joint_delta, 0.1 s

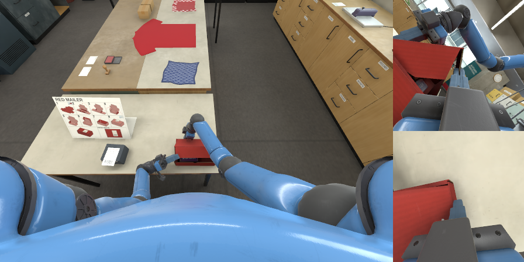R joints -25 25 58 18 -74 -67, 531 71 873, 1 34 -94, 100 -2 0, 0. L joints 23 -2 53 100 -105 -79, 374 111 949, 28 -91 30, -71 1 70, 2. Torso joints 810. Base. Head 0 60. Camera 97 0 1719, 50 0 -87, 0 -100 0

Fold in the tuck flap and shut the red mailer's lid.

R500499502501498501500 L517441613485547676518
